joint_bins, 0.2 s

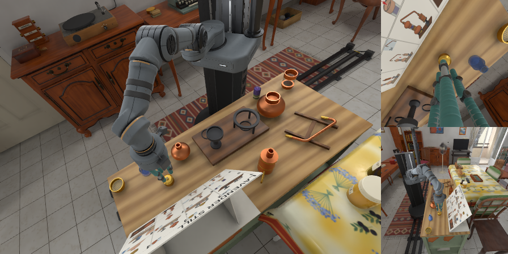R joints -1 -11 56 64 -19 71 -59, 684 100 81, 0 0 -100, 78 -63 -1, 28. Torso joints 693. Base. Camera 828 414 722, -46 -41 -79, -49 86 -16

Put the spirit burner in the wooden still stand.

128 129 129 126 128 130 128 56 128 128 128 128
